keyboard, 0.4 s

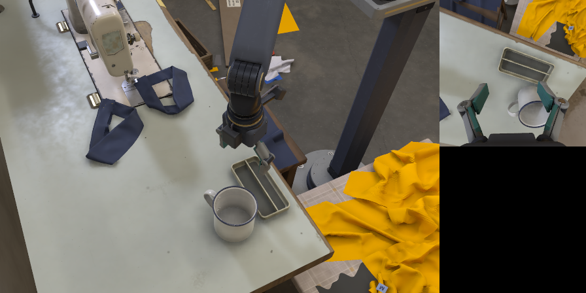R 61 716 530, 5 100 5, 74 0 -67, 90. Camera 812, 1 79 61, 100 -1 0

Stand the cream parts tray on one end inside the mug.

> d1 f8 w8 k5 q16 j4
